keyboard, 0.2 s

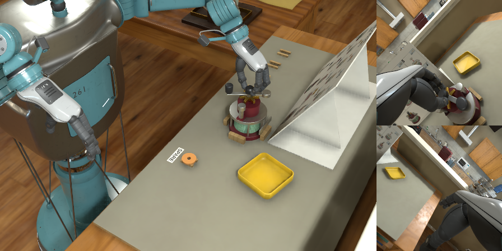R -247 629 641, 0 100 0, 83 0 -55, 96, tips 15 -12 123, 21 106 124, 4 106 125. L 143 782 983, 0 100 0, -78 0 62, 16, tips 14 -30 124, 24 -62 126, 5 -61 125. Base. Camera 944, -2 68 73, 100 3 0

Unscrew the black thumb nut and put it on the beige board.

L> q23 x15
